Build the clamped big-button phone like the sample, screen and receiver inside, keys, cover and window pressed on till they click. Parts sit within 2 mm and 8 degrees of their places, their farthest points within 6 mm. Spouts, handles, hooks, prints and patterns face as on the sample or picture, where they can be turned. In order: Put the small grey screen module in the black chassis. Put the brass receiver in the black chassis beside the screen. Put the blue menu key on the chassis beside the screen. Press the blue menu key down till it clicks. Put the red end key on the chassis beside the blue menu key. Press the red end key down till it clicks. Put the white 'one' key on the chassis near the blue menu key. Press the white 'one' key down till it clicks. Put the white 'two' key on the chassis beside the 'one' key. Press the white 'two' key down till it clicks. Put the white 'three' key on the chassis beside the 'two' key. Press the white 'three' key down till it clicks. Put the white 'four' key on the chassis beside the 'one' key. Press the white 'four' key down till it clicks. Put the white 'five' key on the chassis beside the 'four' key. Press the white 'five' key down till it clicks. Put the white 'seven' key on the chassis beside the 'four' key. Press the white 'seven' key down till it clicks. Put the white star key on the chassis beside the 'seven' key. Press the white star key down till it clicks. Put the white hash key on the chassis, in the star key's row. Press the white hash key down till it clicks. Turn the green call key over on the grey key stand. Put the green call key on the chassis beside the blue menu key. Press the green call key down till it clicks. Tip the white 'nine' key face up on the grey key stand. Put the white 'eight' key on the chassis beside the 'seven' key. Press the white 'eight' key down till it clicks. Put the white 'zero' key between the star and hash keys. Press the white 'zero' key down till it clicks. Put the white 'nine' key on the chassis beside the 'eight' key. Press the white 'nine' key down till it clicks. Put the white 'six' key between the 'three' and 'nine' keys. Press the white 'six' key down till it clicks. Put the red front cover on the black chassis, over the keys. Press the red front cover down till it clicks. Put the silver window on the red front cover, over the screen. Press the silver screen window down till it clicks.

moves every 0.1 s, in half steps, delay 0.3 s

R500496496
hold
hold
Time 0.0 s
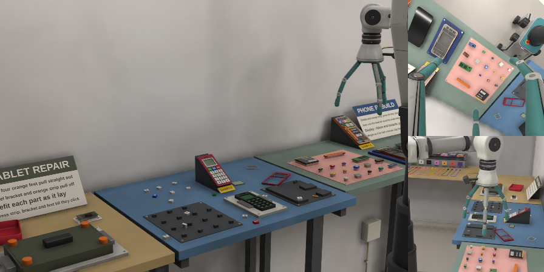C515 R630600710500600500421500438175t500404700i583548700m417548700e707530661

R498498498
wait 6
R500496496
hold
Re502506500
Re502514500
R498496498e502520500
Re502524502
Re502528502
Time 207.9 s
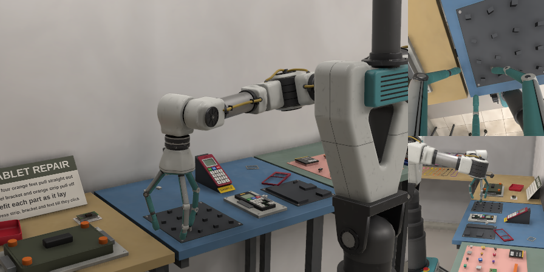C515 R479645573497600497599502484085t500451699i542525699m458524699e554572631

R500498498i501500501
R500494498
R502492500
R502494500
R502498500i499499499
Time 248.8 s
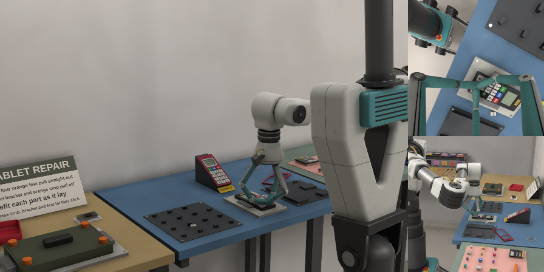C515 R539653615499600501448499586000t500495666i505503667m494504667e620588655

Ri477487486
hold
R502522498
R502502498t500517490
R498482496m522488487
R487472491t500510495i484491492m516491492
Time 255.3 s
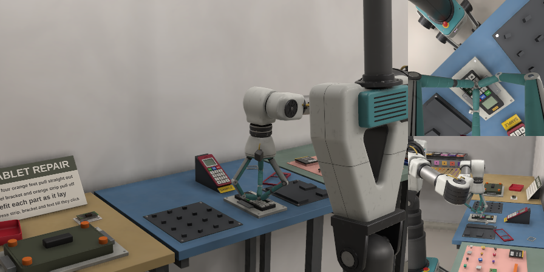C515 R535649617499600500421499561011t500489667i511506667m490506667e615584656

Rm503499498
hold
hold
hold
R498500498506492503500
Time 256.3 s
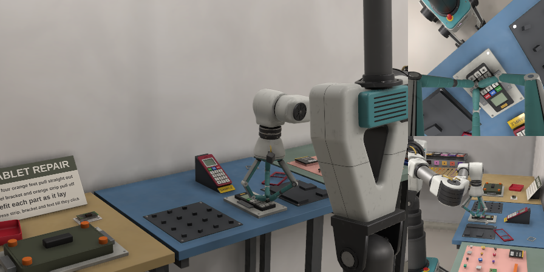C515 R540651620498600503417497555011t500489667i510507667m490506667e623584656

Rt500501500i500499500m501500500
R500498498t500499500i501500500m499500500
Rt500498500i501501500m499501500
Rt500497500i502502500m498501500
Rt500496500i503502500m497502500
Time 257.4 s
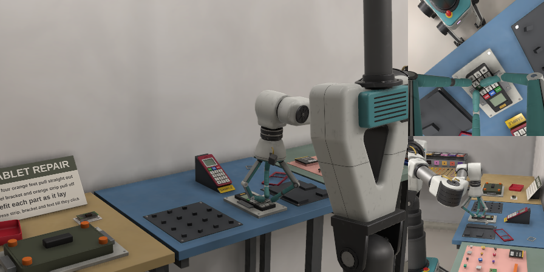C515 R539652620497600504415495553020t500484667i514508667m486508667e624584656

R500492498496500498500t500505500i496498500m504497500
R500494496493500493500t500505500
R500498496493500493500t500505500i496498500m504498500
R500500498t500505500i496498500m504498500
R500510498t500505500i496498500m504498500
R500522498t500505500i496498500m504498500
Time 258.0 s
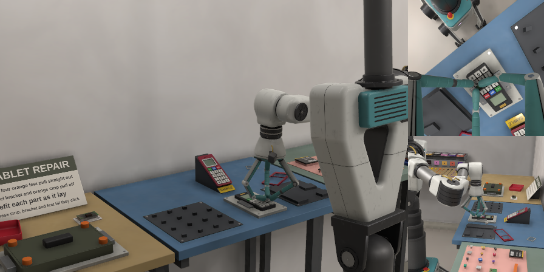C515 R540651620499600501415499553010t500489667i510506667m490506667e624583656

R500532496t500505500i496497500m504498500
R500532498m504497500
R498532498t500499501i500499500m500499500
Rt500506497i491494495m509494495
Rt500514491i483490488m518489488
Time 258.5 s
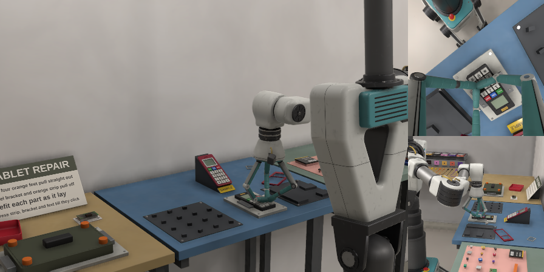C515 R540653620499600501415499553000t500495666i505504667m494504667e624584656

R500528498t500519488i477487484m524486483
Ri478487486m522487485
Rt500517490
R502520498m522487487
R502500498
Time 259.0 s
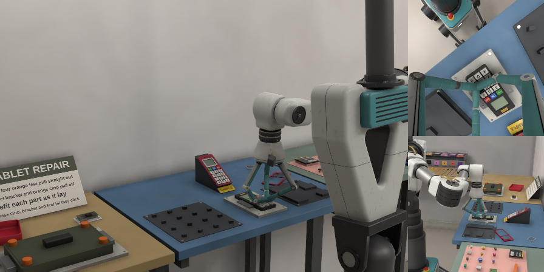C515 R540654620499600501415498553000t500497662i505503662m495503663e624585655

R502480498t500516492i479488489m522488488
R497468506500494500500t500507505i488493504m512493504
R494458517501484508500t500479527i513508526m487508526
R483444540504470517500t500463530i533519531m467519531
R477436560508456523500t500458525i532518522m468519522
R472450575509446527500t500463514i530518512m469519513
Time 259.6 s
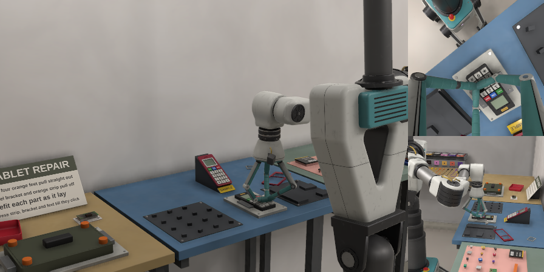C515 R540652620500600500415500553000t500496666i504502667m496502667e624584656

R469462581513442530500t500488504i520512505m488507503
R474484568511450527500t500498500i507505502m495503501
R481504548510464519500t500503499i499500500e547496489
R487510529507478513500
hold
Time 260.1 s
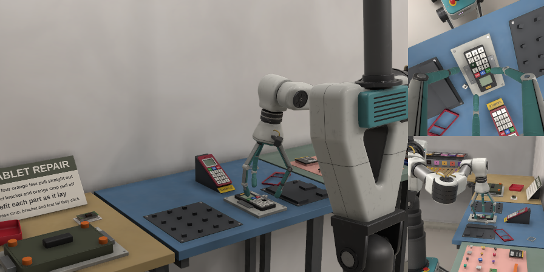C515 R534642632484599502405484527088t500448700i544525699m457525700e633579656

Ri499499500
hold
hold
hold
hold
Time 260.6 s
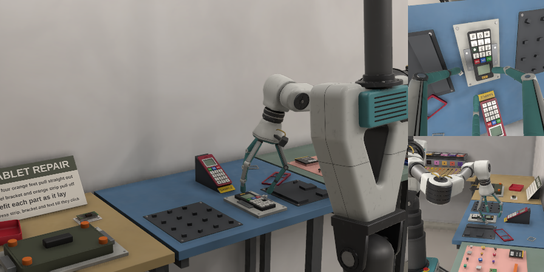C515 R531643639475597503404475510085t500451699i543525700m457525699e638578654

R500506496
R498512498
R498516498
R496512498
R498508498
hold
R498500502
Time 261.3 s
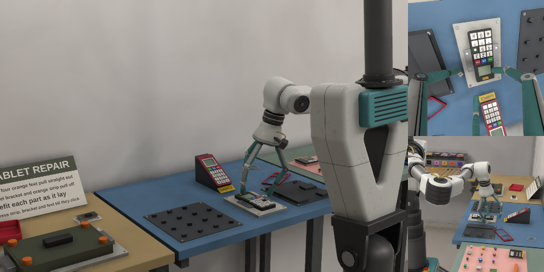C515 R531645639475597503404475510085t500451699i543524700m457525699e638579654

R495498508
R492498517
R489498523
R487498527
R485498529
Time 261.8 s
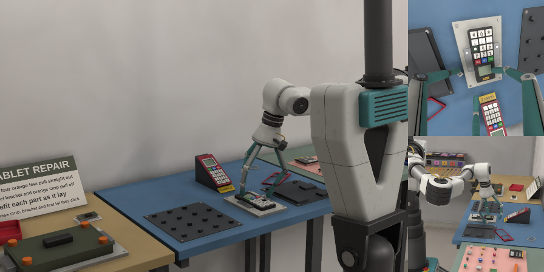C515 R530646639475597503404475510085t500451699i543524700m457525699e638580654

R485496531
R485496531
R487498531
R487498529
R489498525
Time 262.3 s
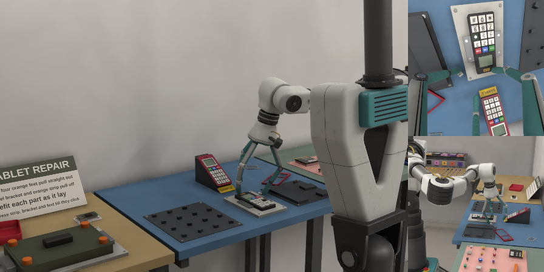C515 R528646645475597502404475510085t500451699i543524700m457525699e637580654

R492498519
hold
R498496504
R498488498
R501482494
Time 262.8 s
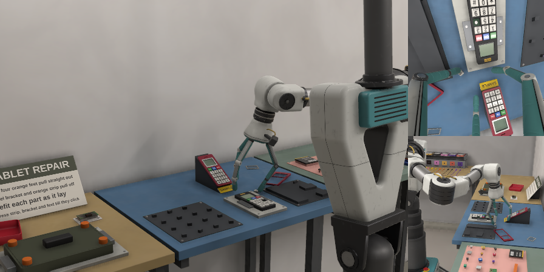C515 R525646651475597502404475510085t500451699i543524700m457525699e635580655

R501478494
R501480494
hold
hold
hold
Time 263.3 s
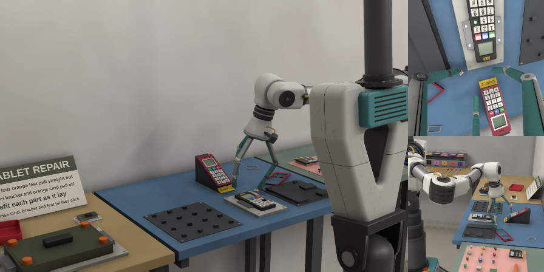C515 R525643651475597503404475510085t500451699i543524700m457525699e635579655

hold
R502500498498508498500t500503500i498499500m502498500
R504504498496516496500t500508494i493496496m507496496
R508512499493532491500t500512483i490494485m510494485
R514520500489546487500t500512476i490494480m510494479
R518526500488558485500t500512476i490494474m510494474e484504502
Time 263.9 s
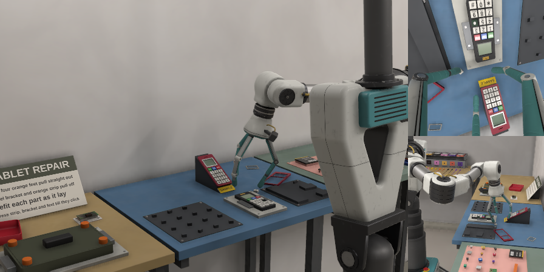C515 R525642651475597503404475510084t500452699i542524700m458524699e635578655

R520528502486566482500t500511485i491495482m509495482
R520528502488570481500t500510493i491495489m509495490
R520530502490570481500t500507498i493496497m508496497
R520530500492568481500t500505500m505497500
R518528500494564481500t500505500i496498500m504498500
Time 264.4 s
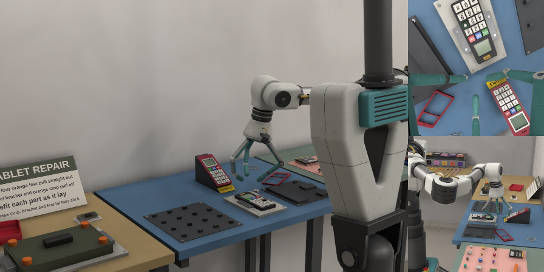C515 R529647651484599502410484540043t500473669i524514670m476514670e632579656

R516520500496554485500t500501500i499500500m501500500
R510514499497538488500t500505497i494497497m506496497
R506508501499524494500t500502500i498499500m502499500
R504502498500512496500t500503499i497498499m503498499
Rt500507497i493495497m507496497
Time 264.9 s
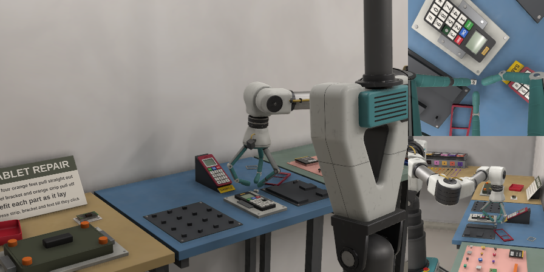C515 R533653652497600500436498577025t500482667i517510667m484510667e627582656

Rt500499501i500500501m499500501
hold
R498498498m495503503
Ri502501501
R500504498500498500500
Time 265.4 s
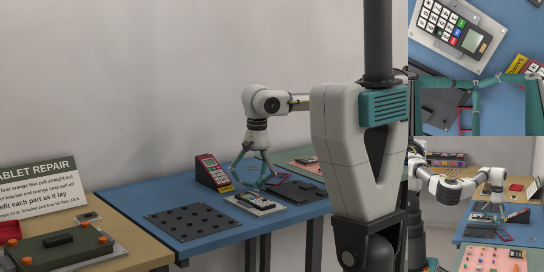C515 R535654652500600500444500583013t500486666i511506666m489506666e626583656

R502508498
R502514498
R502514498
R500512498
R500508496
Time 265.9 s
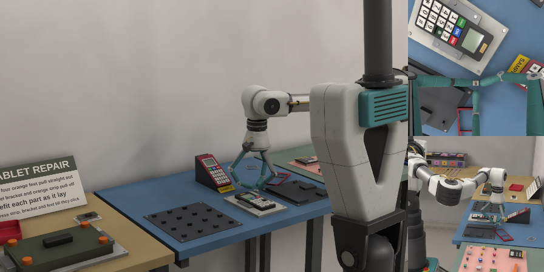C515 R535655652500600500444500583020t500483667i514508667m486508668e626583656

hold
hold
hold
Rt500505500i496498500m504498500
hold
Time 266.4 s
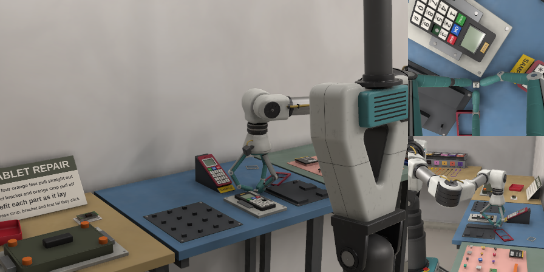C515 R535657652500600500444500583020t500483667i514508667m486508668e626584655

Rt500505500i496498500m504497500
Rt500499500i500499500m504497500
Rt500499500i501500500m504497500
Rm501500500
Rt500504498i496498498m501500499
Rm502499498
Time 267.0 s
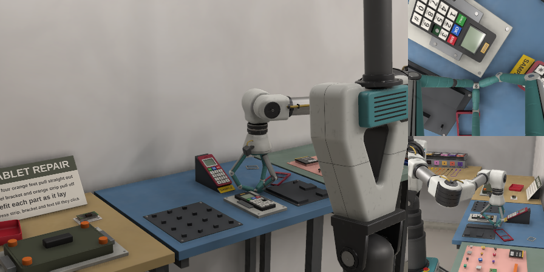C515 R535657652500600500444500583012t500487668i511507668m490505668e626584655

hold
hold
R498490498m502499499
R498478496500496500500
R500460486500486500500e504478504
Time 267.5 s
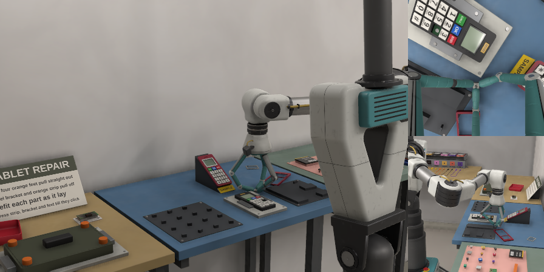C515 R535657652500600500444500583010t500488667i511507667m491505667e626584655

R501446470500470500500
R504446444502446500500
R509458422500424500500
R510474407500408500500
R509488398500398500500
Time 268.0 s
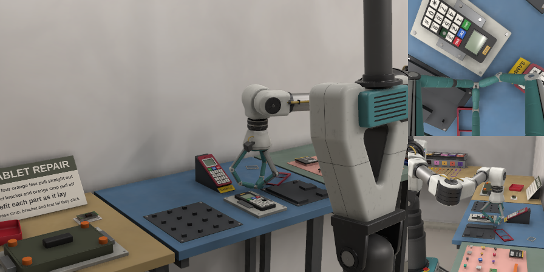C515 R535653650500600500439500579010t500488667i511507667m491505667e626582656

R509500396500398500500e490500501
R509510402500404500500
R507516420500422500500
R504518442498444500500
R502514464500466500500
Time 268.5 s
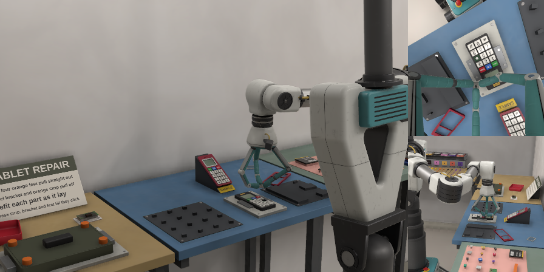C515 R537648634500600501405499531010t500488667i511507667m491505667e625580656

hold
R501502492500494500500
hold
hold
hold
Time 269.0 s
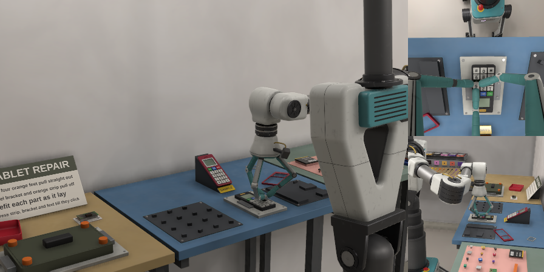C515 R538651623499600501400499492010t500488667i511507667m491505667e623582656

R498500498t500502500m502500499
R498502498500498498500
R498504498
R498504498
hold
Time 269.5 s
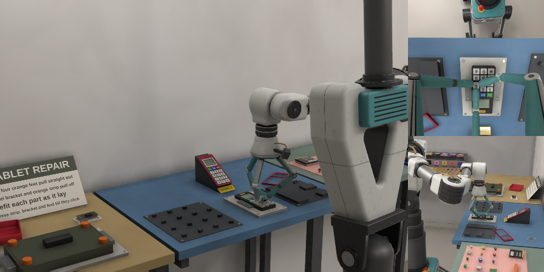C515 R538651623499600500400499492010t500488667i511507668m492505667e623582656

Rt500501499i497498498
Ri499499500m501500500
Rt500499500i501500500m499500500
Rt500499500i501501500m499501500
Rt500498500i502501500m498501500
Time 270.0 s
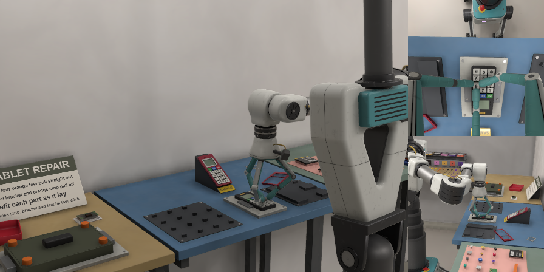C515 R538652623500600500400500491011t500488667i511507668m492505667e622582656

Rt500497500i502501500m497502500
Rt500496500i503501500m496502500
Ri501500500m496502500
Rt500499500
hold
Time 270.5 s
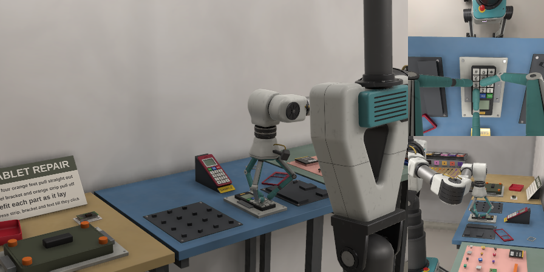C515 R538652623500600500400500491016t500485668i513508668m489507667e622582656

hold
R500494498
R500490498t500503500i497498500m502499500
Rt500505500i495497500m504497500
R500492498t500505500
Rt500505500i495497499m504498500
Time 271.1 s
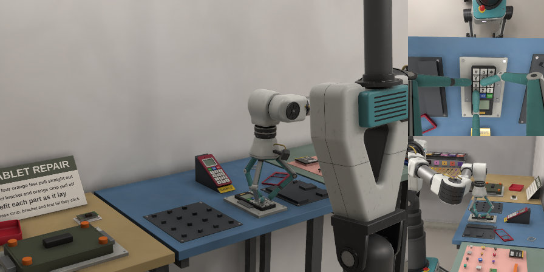C515 R538652623500600500400500491020t500483668i514508668m486508667e622582656

R500500498t500505500i495497500m504498500
R500510496t500505500m504498500
R500524496t500505500i496497500m504498500
R500532498t500505500i496498500m504498500
R500534498i497498500m504498500
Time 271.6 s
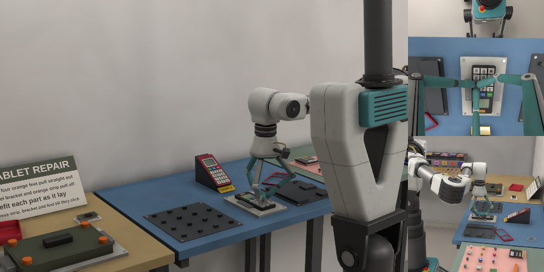C515 R538651623500600500400500491004t500492668i506504668m492505667e622582656

R498532498500500500500t500503498i496497497m504497497
R498532498t500511493i486492491m513492491
Rt500517488i478487484m521487484
Rt500518489i477487485m523487485
hold
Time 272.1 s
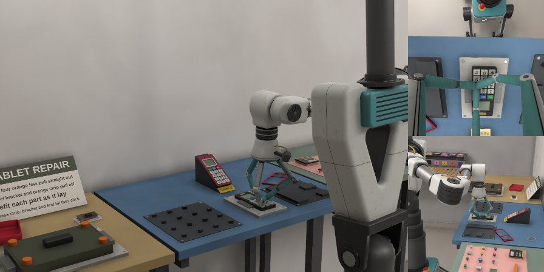C515 R538653623499600501400499491000t500496663i504502664m495503664e623583656

hold
R502502498t500499506i498500505m502500505
R502480500t500492506i506504505m495504505
R506468515498496496500t500486505i510507504m490506504
R512464536500492498500t500481502i514508501m486508501
R520466571500482500500
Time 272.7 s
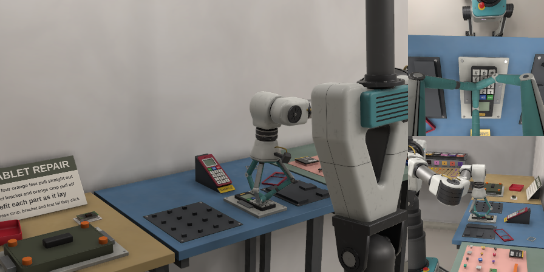C515 R537653623498600501400498491000t500496663i505502664m495502664e623583656

R527474606500474500500t500495500i505503500m495503500
R534486634498468498500e569468493
R538492649498464498500t500501500e563470493
R539494657498464498500e555476492
R539498657498462500500e541482492
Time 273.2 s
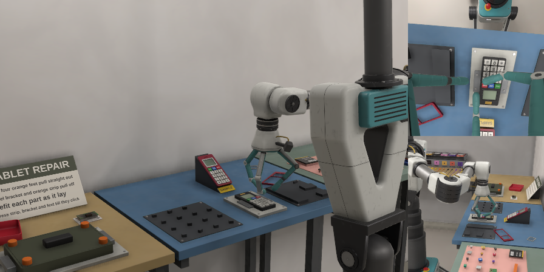C515 R540648632500600500401500483032t500477668i519511668m481511668e628579656

R539498659500462500500e527484495
R539502657500462500500
R539514655500462500500
R536526647500464500500
R529532618500470500500
